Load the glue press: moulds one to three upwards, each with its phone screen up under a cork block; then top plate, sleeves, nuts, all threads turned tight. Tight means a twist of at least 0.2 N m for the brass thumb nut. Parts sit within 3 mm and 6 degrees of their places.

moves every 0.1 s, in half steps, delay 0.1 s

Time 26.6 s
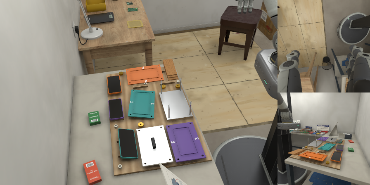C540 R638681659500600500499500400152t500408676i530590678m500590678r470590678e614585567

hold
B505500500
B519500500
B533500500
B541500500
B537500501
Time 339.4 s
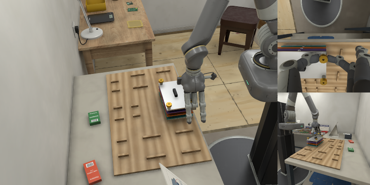C540 R542717484500600500499500400019t500477657i530606671m500519660r470603673e590565508

R498500500500600500500i500499500r500496502
R498500500500582500500t500503499i500501499m500495498r500499500
R500500500500542500500t500501500m500499500r500502499
Rt500499500m500501500
R500500500t500497500m500503500
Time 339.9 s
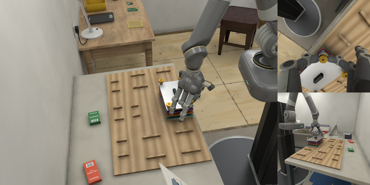C540 R542717484500600500430500429020t500476658i530605672m500519660r470597675e592565503

Rt500496500m500504500
Rt500496500m500504500
Ri500502499m500504500r500502499
Rt500499500i500510493r500513492
Ri500514490r500519488
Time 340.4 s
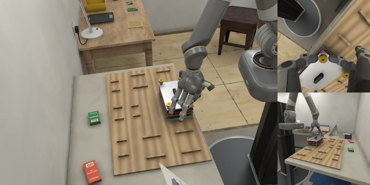C540 R542717484500600500430500429029t500472658i530605671m500524660r470599674e591565503

Ri500514490m500501500r500519487
R500500500500492500500i500510492r500513490
R500500500500458500500i500506495r500508494
R500500500500424500500i500504497
R502500500500410500500r500502498
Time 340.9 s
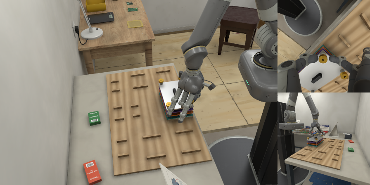C540 R542717484500600500440500420031t500471658i530622659m500526660r470622659e591565504

R502500500500408500500
R500500500500408500500i500501499r500501499
R500500502500408500500r500503497
R500500502500410500500r500503497
R502500500500410500500r500504496
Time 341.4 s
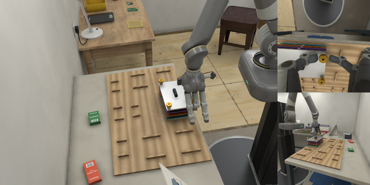C540 R542717484500600500524500403031t500471658i530623659m500526660r470621660e590565509

R502500500500410500500r500503497
R500500502500410500500r500503497
R500500502500410500500
R500500502500410500500r500503497
R500500500500410500500r500503497
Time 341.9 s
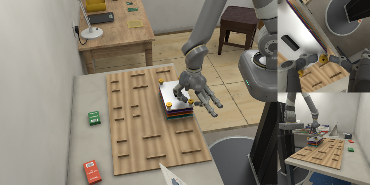C540 R543717484500600500590500457031t500471658i530623659m500526660r470619662e589566515

R500500500500418500500t500505500m500495500r500506495
R500500500500454500500
Rm500495500
Rt500503500m500495500
Rt500498500m500495500
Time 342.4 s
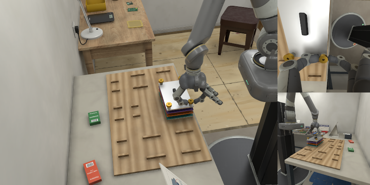C540 R543718484500600500599500512023t500475658i530623659m500521660r470624658e587567520

Rt500499499m500499499
R500500500500512500500t500502498i500499500m500496497r500498501
R500500500500550500500t500505498i500496504m500493496r500494505
R500500500500588500500i500492506r500491508
R500498498500604500500t500505499i500492506m500492497r500492506
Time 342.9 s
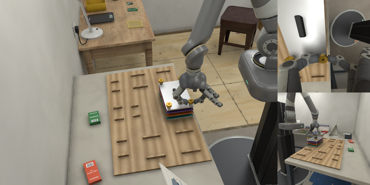C540 R543718485500600500600500494021t500476657i530619662m500519660r470619662e588567518

R498498499500606500500i500492506m500492497r500494504
R498500499500606500500t500505498i500492505r500495504
R500500498500606500500t500505498i500493505m500491496r500493504
R498500500500606500500i500495503r500494504
R498500500500606500500i500496502
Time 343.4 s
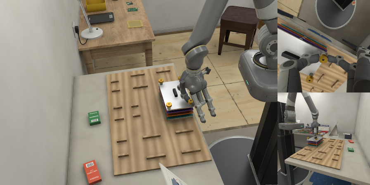C540 R543718484500600500547500412019t500476657i530608670m500519660r470609670e590565511

R498500500500604498500i500499500r500495502
R498500500500604498500i500497501r500498501
R498500500500606500500i500495502r500497501
R500500500500594500500t500503499i500497502m500494498r500498501
R500500500500556500500t500501499i500502499m500498499r500499500
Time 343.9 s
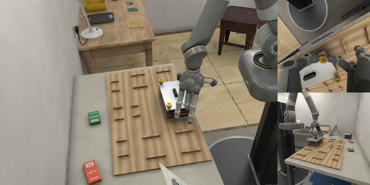C540 R542718484500600500450500414019t500476657i530602673m500519660r470602673e591565505

R500500500500518500500t500499500i500504498m500501500r500501500
R500500500t500498500m500502500
Rt500497500m500503500r500501500
Rt500495500i500502499m500505500r500501499
Ri500511493m500505500r500511492
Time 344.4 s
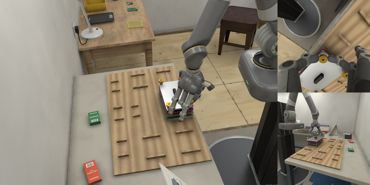C540 R542718484500600500430500429024t500474658i530604672m500521660r470602673e591565504

Rt500499500i500515490r500514491
Ri500514490r500516489
Ri500510492r500512491
R500500500500494500500i500506495
R500500500500460500500i500504496r500505496
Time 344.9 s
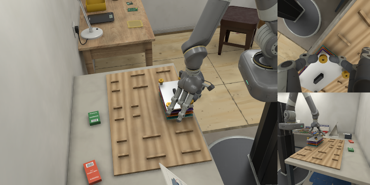C540 R542718484500600500430500429031t500472657i530620661m500526660r470619662e591565504

R500500500500422500500r500503497
R502498500500406500500i500502498
R502500500500404500500r500503497
R500500502500404500500r500504496
R500500502500404500500i500504496
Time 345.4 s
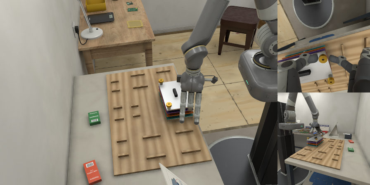C540 R543718484500600500491500400031t500472657i530622660m500526660r470621660e590565508

R500500500500404500500r500505496
R502500500500406500500r500503497
R500500500500406500500i500504496r500503497
R500500502500404500500r500501499
R500500502500404500500
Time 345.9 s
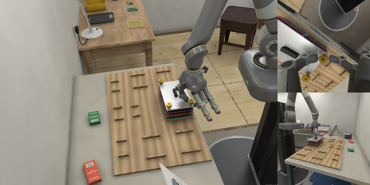C540 R543718484500600500574500433031t500472657i530622660m500526660r470624657e589566513

R500500500500412500500t500504501i500503497m500496500
R500500500500448500500t500505501m500495500
R500500500500484500500t500505500m500495500
Rt500504500m500495500
Rt500498500m500498500
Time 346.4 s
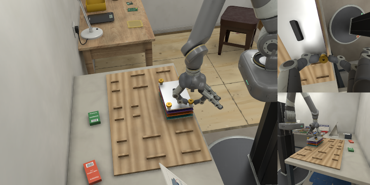C540 R543718484500600500599500488023t500475658i530621660m500522660r470625657e587567518

R502500500500502500500t500500498i500503497m500497498r500498501
R502500500500508500500t500502498i500499500m500494497r500494505
R500500500500542500500t500505497i500496503m500492496r500493506
R500500500500578500500i500494505r500492506
R500498500500594500500t500506498i500495504m500492497r500492506
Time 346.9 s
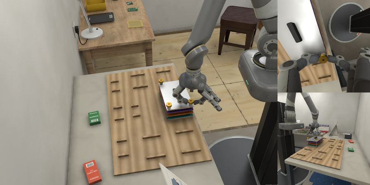C540 R543718484500600500596500474021t500475657i530616665m500519660r470620661e588567517

R498498500500596500500i500497502r500492506
R498500499500596500500i500497502r500492505
R500500498500594500500r500492505
R500498500500594500500i500497502r500492505
R500498500500596500500r500492505
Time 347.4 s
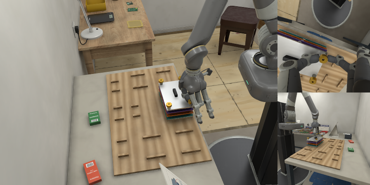C540 R543718484500600500538500407020t500476657i530609669m500519660r470608669e589566511

R498500500502596500500m500491496r500492504
R498500500502594500500r500493504
R500500500500594500500
R500500500500588500500t500504498m500494497r500497501
R500500500500554500500t500501499m500498499r500501499
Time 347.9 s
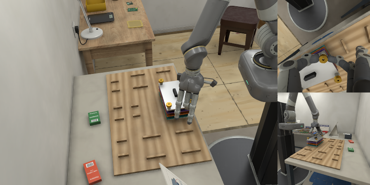C540 R542718484500600500449500414020t500476658i530607671m500519660r470597675e591565505

R500498500500518500500t500499500m500501500r500503498
Rt500498500m500502500
R500500500t500497500m500503500
Rt500496500m500504500
Rt500496500i500508494m500505500r500512493
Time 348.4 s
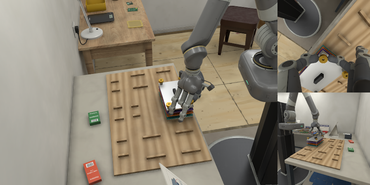C540 R542718484500600500430500429025t500473658i530607671m500522660r470599674e591565504

Rt500499500i500513490r500516490
Ri500514489r500516490
Ri500510492r500512492
R500500500500498500500i500506495r500509493
R500500500500466500500r500507494
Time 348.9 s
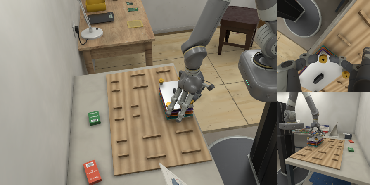C540 R542718484500600500430500429031t500472658i530622659m500526660r470618662e591565504

R500500500500424500500i500502498r500505496
R500500500500402500500
R502500500500398500500r500501499
R502500501500398500500
R502500501500398500500
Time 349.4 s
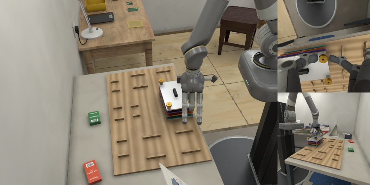C540 R543718484500600500501500400031t500472658i530624657m500526660r470624657e590565507

R500500500500400500500
R500500500500400500500
R500500502500400500500
R500500502500400500500
R500500502500398500500
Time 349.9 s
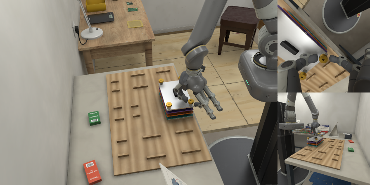C540 R543718484500600500583500445031t500472658i530625657m500526660r470624657e589566514

R500500500500400500500t500502500m500497500
R500500500500436500500t500505500m500495500
R500500500500478500500m500495500
Rt500504500m500495500
Rt500498500m500495500
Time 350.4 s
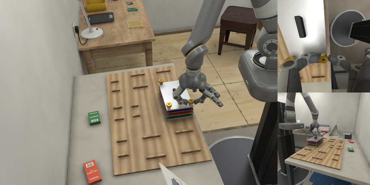C540 R543718484500600500600500501023t500475658i530625657m500522660r470624657e587567519

Rt500499500m500499499
R500500500500504500500t500501499i500498502m500496498r500498502
R500500500500536500500t500504498i500493506m500494496r500494505
R500500500500578500500t500505498i500493506m500492496r500493506
R500500498500598500500i500492506r500492506
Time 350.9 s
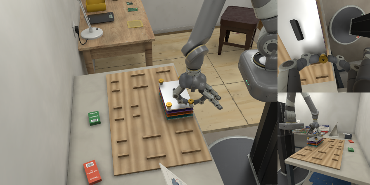C540 R543718484500600500598500481021t500475657i530621660m500520660r470621660e588567518

R500498498500600500500t500505498i500492506m500492497r500492506
R498498500500600500500i500492506r500492506
R498500500500602500500t500506498i500492505m500492497r500492505
R498500500500602500500i500492505r500492505
R500498500500600500500i500492505m500491496r500492505
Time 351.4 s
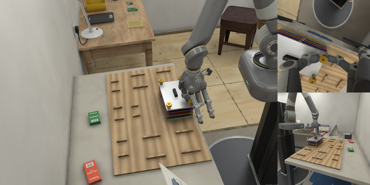C540 R543718484500600500538500408020t500476657i530609669m500519660r470609669e589566511

R500498500500600500500i500492505r500492505
R498500500500600500500i500493504r500492504
R498500500500600500500
R498500500500598500500t500504498m500492497
R500500500500566500500t500502499i500501500m500497499r500501500
